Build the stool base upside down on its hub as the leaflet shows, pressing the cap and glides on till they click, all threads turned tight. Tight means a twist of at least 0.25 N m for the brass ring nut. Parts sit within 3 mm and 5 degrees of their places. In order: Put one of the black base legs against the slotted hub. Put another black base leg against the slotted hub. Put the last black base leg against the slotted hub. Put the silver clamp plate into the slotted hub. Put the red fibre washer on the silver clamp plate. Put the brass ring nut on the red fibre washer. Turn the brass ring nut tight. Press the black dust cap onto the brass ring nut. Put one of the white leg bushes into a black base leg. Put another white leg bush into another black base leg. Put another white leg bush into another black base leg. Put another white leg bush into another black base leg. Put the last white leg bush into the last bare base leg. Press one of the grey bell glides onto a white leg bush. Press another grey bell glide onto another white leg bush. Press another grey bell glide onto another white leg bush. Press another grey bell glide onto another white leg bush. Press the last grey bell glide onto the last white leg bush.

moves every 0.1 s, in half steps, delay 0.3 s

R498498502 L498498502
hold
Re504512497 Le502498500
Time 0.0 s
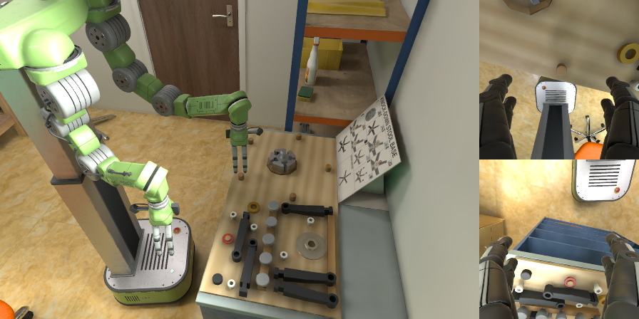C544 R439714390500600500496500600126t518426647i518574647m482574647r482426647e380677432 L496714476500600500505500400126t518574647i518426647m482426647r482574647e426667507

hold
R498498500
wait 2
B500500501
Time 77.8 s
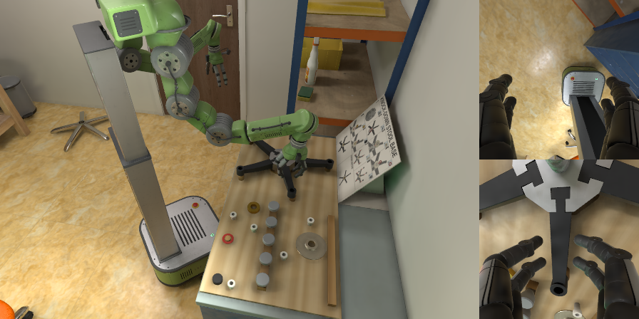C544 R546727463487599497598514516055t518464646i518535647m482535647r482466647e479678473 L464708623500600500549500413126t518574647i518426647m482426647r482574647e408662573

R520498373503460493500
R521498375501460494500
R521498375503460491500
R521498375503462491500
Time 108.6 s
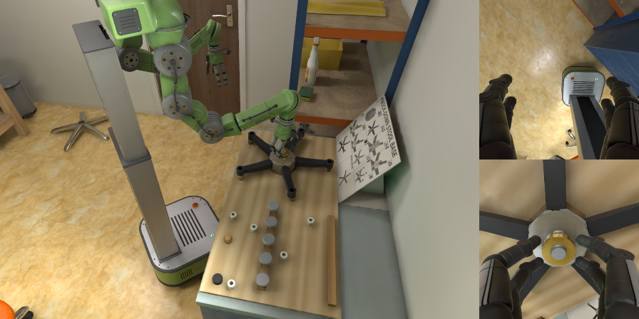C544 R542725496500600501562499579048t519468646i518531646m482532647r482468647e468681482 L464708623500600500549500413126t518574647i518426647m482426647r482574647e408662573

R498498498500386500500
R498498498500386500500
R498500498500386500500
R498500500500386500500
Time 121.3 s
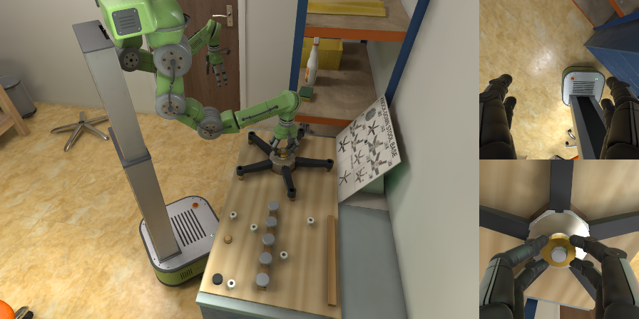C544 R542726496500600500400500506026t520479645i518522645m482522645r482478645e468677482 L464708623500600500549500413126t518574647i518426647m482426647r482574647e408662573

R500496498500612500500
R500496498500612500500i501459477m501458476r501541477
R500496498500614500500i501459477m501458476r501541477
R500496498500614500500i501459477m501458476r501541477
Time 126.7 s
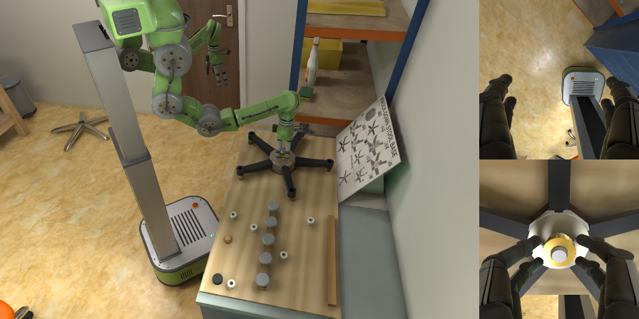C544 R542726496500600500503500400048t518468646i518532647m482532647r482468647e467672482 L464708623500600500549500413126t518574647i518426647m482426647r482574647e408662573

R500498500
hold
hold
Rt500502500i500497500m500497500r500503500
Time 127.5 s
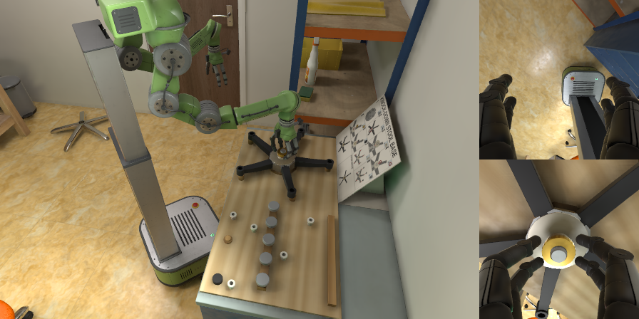C544 R542726496500600500560500420043t518470646i518529647m482529647r482470647e467669482 L464708623500600500549500413126t518574647i518426647m482426647r482574647e408663573

Rt500519492i500470486m500470486r500531486
Rt500530485i500456474m500456474r500544474
R498500498500506500500t500530485m500456474r500544474
R498498498500546500500m500457475
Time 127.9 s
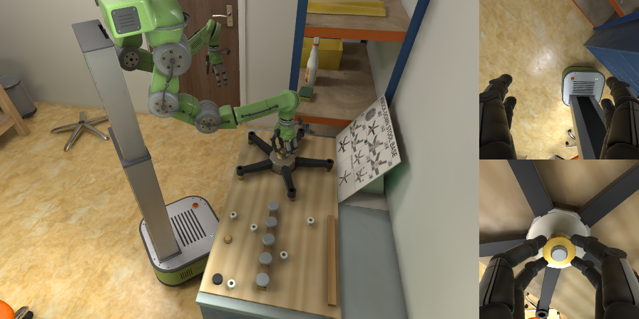C544 R542726496500600500560500420030t519477646i518523646m482523646r482477647e467669482 L464708623500600500549500413126t518574647i518426647m482426647r482574647e408663573

R498498498500590500500t499528486m500458476r500543475
R498498498500610500500
R498498498500614500500
R498498500500614500500
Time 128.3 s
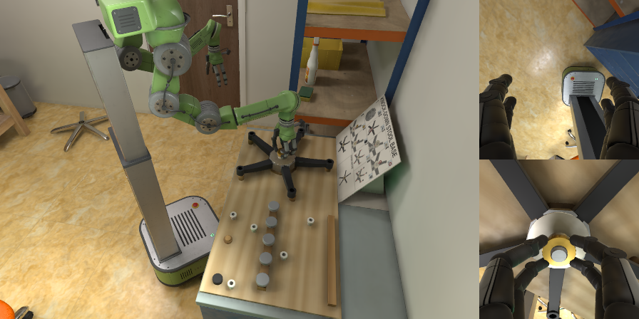C544 R542726496500600500530500404028t519478645i518522646m482522646r482477646e467670482 L464708623500600500549500413126t518574647i518426647m482426647r482574647e408663573

R498498500500612500500
R498498498500612500500
R498498498500614500500
R498498500500614500500
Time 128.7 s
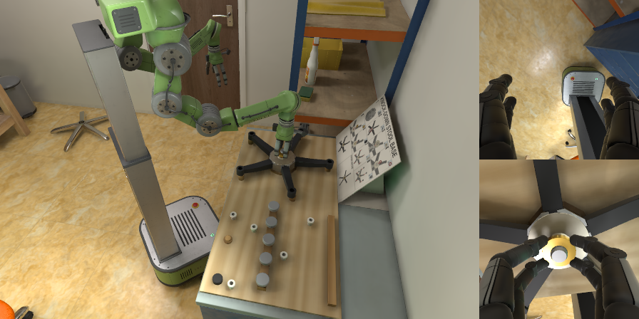C544 R542726496500600500447500415028t519478645i518522646m482522646r482477646e467673482 L464708623500600500549500413126t518574647i518426647m482426647r482574647e408663573

R498498500500612500500
R498498500500612500500
R500498498500614500500
R500498498500614500500
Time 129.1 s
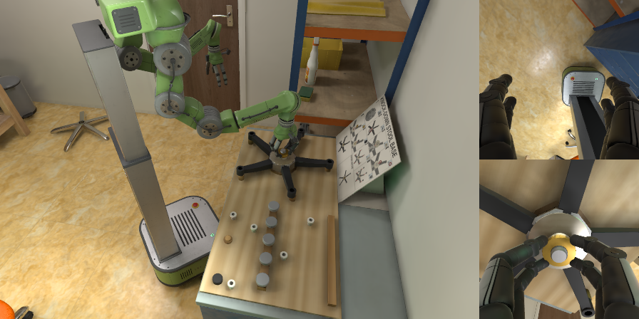C544 R542726496500600500401500484028t519478645i518522646m482522646r482477646e467676482 L464708623500600500549500413126t518574647i518426647m482426647r482574647e408663573

R498498500500612500500
R498498500500612500500
R500498498500614500500
R500498498500614500500
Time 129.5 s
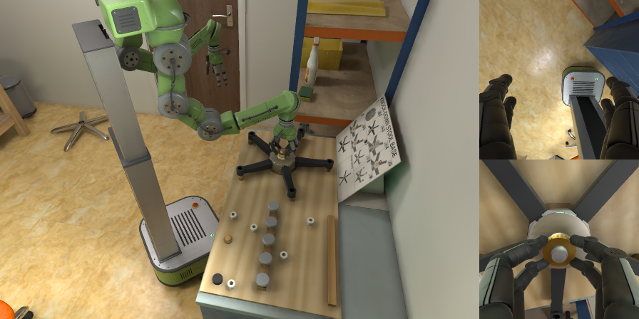C544 R542726496500600500423500564028t519478645i518522646m482522646r482477646e468679482 L464708623500600500549500413126t518574647i518426647m482426647r482574647e408663573

R500498498500612500500
R500498498500612500500
R500498498500614500500
R498498498500614500500
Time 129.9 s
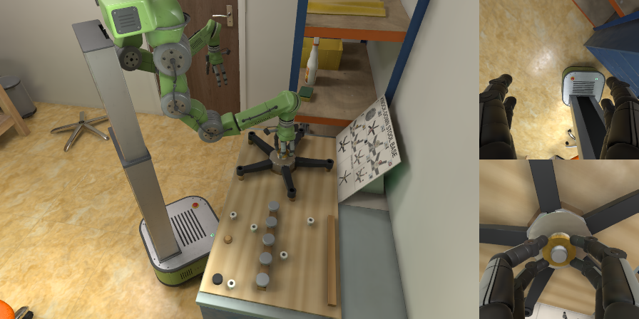C544 R542726496500600500498500600028t519478645i518522646m482523646r482477646e468681482 L464708623500600500549500413126t518574647i518426647m482426647r482574647e408663573

R498498498500614500500
R500498498500612500500
R498498498500614500500
R498498498500614500500
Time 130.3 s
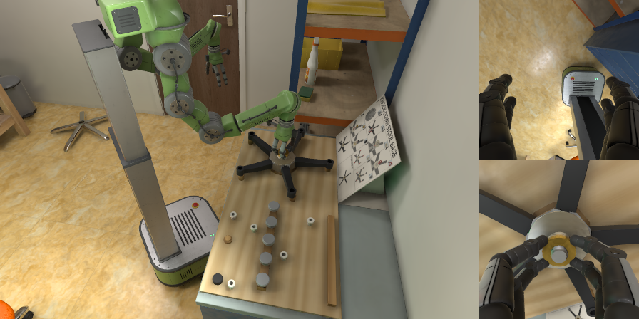C544 R542726496500600500574500567028t519478645i518522646m482523646r482477646e469683482 L464708623500600500549500413126t518574647i518426647m482426647r482574647e408663573

R500498498500612500500
R498498498500612500500
R498498498500606500500
R498498498500566500500
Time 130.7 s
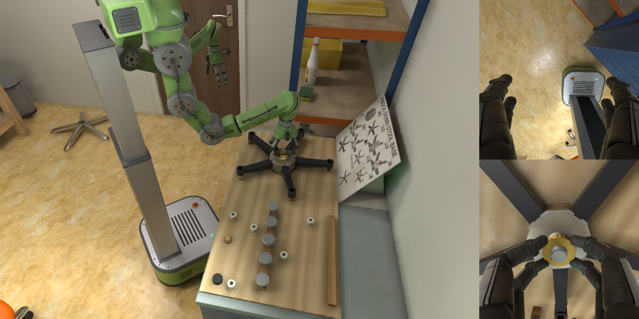C544 R542726496500600500599500488028t519478645i518522646m482522646r482477646e469684482 L464708623500600500549500413126t518574647i518426647m482426647r482574647e408662573

R498498498500524500500
hold
hold
Rt499522491i501466484m501466484r501534484
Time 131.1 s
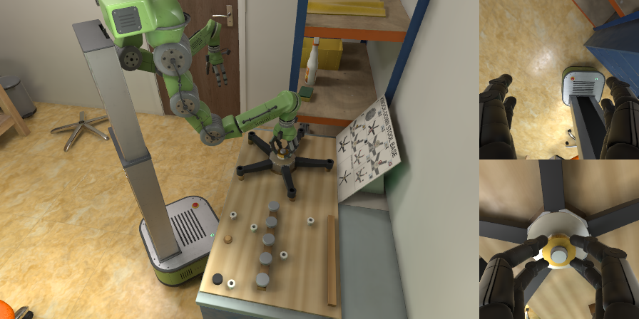C544 R542726496500600500581500441028t519478645i518522646m482522646r482477646e469685482 L464708623500600500549500413126t518574647i518426647m482426647r482574647e408662573

R498500498t500508497i500487496m500488496r500513496
Rt500499500i500500501m500500501r500500501
R498498498t500499500i500501500m500501500r500499500
Rt500499500i500501500m500501500r500499500
R498498500500492500500t500499499i500502499m500502499r500499499
R498498500500452500500t500495500i500506500m500506500r500494500
R498500498500408500500t499492501i500507500m500507500r500493500
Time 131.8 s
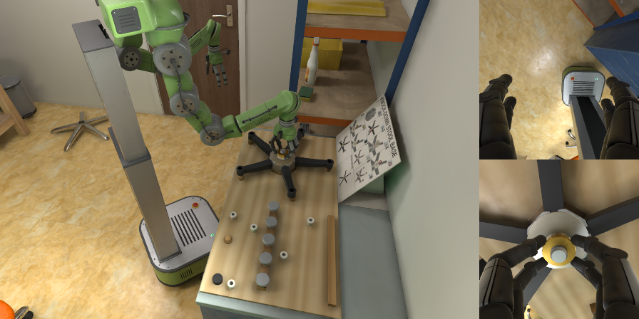C544 R542726496500600500581500441034t519475646i518525646m482525646r482475647e469685482 L464708623500600500549500413126t518574647i518426647m482426647r482574647e408663573

R498500498500386498500t499494501r500494500
R498500500500384500500t499498501r500497500
R498498500500384500500i500501500
R500498500500384500500
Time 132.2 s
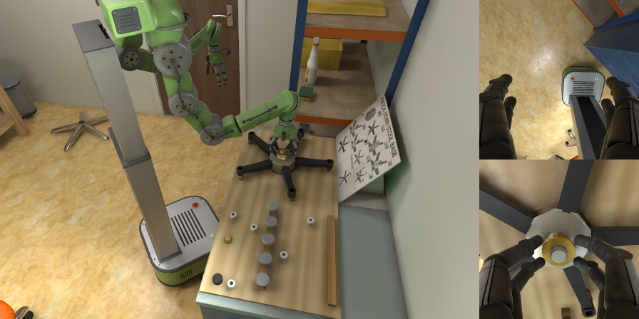C544 R542726496500600500600500495047t519468646i518531646m482531646r482468647e469684482 L464708623500600500549500413126t518574647i518426647m482426647r482574647e408662573

R500498498500384500500r500501500
R498500498500384500500
R498500500500382500500t500499500
R498498500500382500500
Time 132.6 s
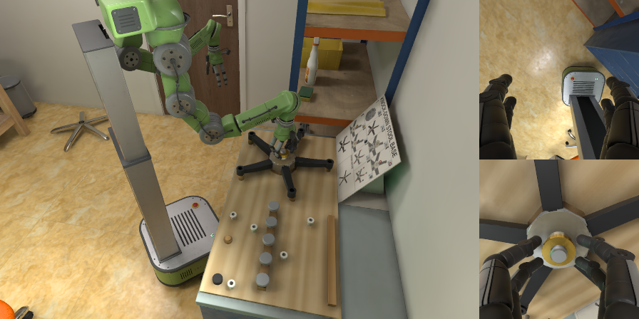C544 R542726496500600500568500573047t518469647i518532646m482532646r482468647e469683482 L464708623500600500549500413126t518574647i518426647m482426647r482574647e408662573

R498498500500384500500
R498498498500386500500
R498498498500384498500
R498498498500384498500
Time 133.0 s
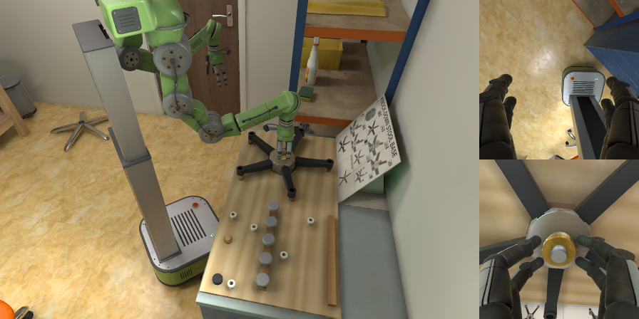C544 R542726496500600500486500599048t518468647i518532646m482532646r482468647e468681482 L464708623500600500549500413126t518574647i518426647m482426647r482574647e408662573

R498500500500384500500
R498500500500384500500
R498498498500384498500
R498498498500384498500
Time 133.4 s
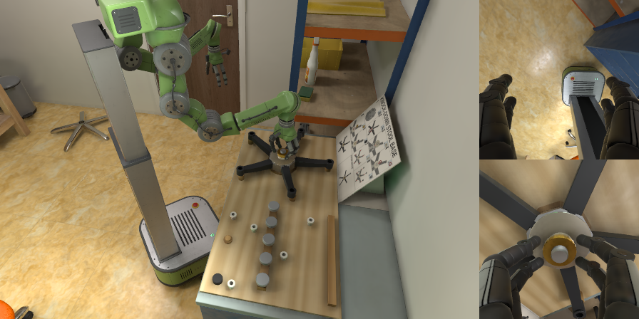C544 R542726496500600500415500553048t518468647i518532646m482532646r482468647e468679482 L464708623500600500549500413126t518574647i518426647m482426647r482574647e408662573

R498498498500384500500
R498498500498384500500
R498498500500384498500
R498500500500392500500
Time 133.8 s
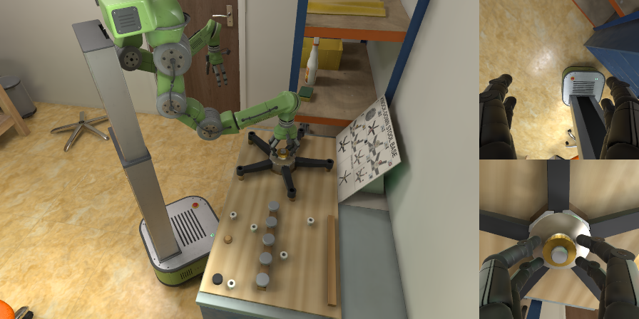C544 R542726496500600500405500469048t518468647i518532646m482532646r482468647e467677482 L464708623500600500549500413126t518574647i518426647m482426647r482574647e408662573

R498500498500432500500
R498498498500476500500
hold
hold
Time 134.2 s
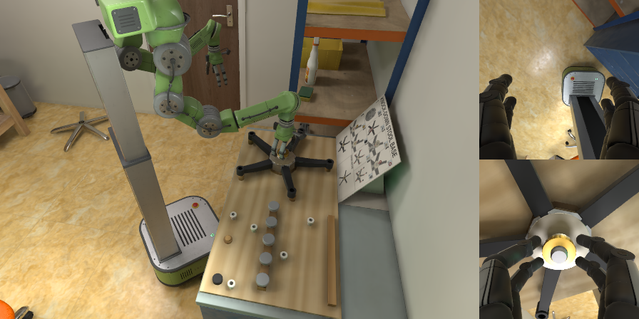C544 R542726496500600500450500413048t518468647i518532646m482532646r482468647e467674482 L464708623500600500549500413126t518574647i518426647m482426647r482574647e408662573

R498498500t500503500i500498500m500498500r500503500
Rt500508500i500492500m500492500r500508500
Rt500512500i500489500m500489500r500512500
Rt500507500i500489500m500489500r500510500
Rt500508497i500488497m500489497r500513496
R498498498t500520491i500471487m500472488r500530486
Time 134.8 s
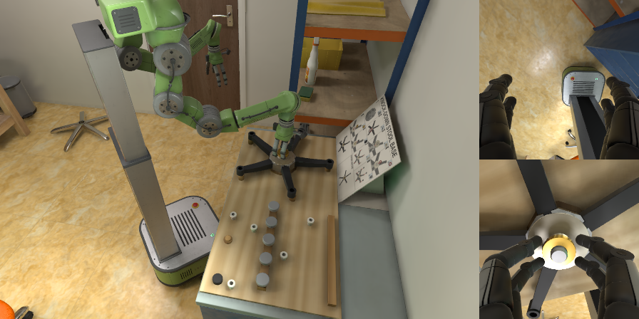C544 R542726496500600500451500413039t518473647i518528646m482528646r482473647e467674482 L464708623500600500549500413126t518574647i518426647m482426647r482574647e408663573

Rt500531484i500457475m500458476r500544474
R500498498500506498500t500531484i500457475r500544474
R500498498500544498500
R500498498502584500500t499529486r500542476
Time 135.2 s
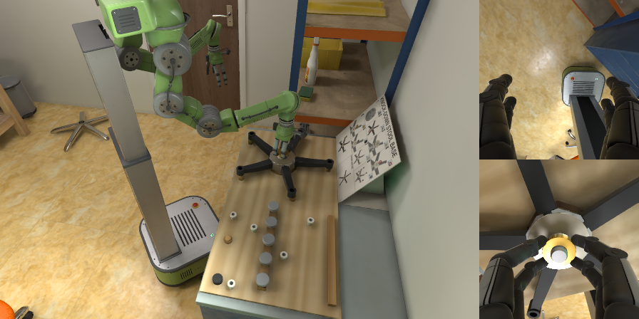C544 R542726496500600500451500413030t518477646i518524646m482523646r482477646e467674482 L464708623500600500549500413126t518574647i518426647m482426647r482574647e408663573

R500496498502604500500
R500496498500604500500
R500498498500606500500
R500496498500606500500
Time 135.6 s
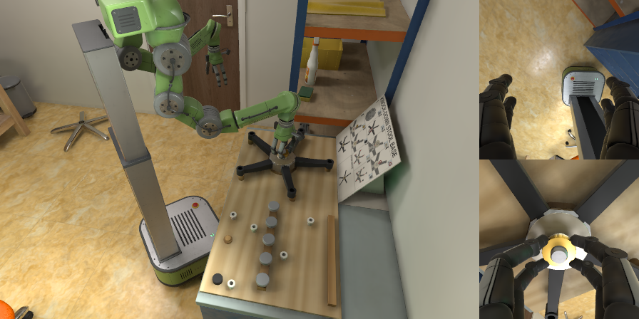C544 R542727496500600501420500440028t520479645i518523645m482521645r482478645e467676482 L464708623500600500549500413126t518574647i518426647m482426647r482574647e408663573

R500496498500606500500
R500498498500604500500
R498498498500604500500
R498496498500606500500
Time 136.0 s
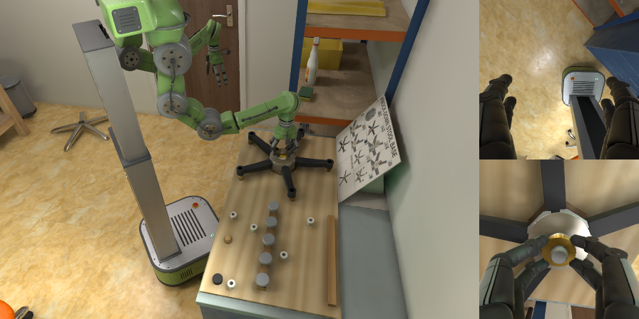C544 R542727496500600500401500516028t520479645i518523645m482521645r482478645e468678482 L464708624500600500549500413126t518574647i518426647m482426647r482574647e408663573

R498498498500606500500
R498498498502602500500
R498496498502586500500
R498496498500568500500
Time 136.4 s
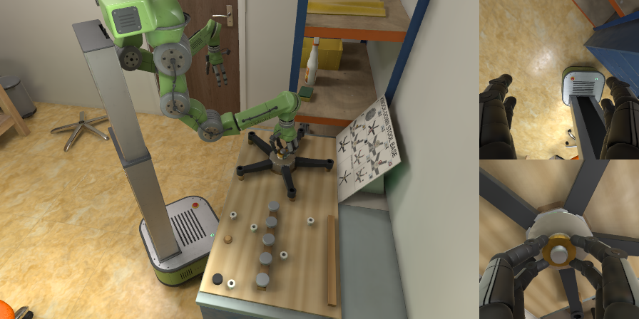C544 R542727496500600500442500582028t520479645i518523645m482522645r482478645e468680482 L464708623500600500549500413126t518574647i518426647m482426647r482574647e408662573

R498496498500558500500
R498496498500556500500
R498496498500558500500
R498498498500558500500
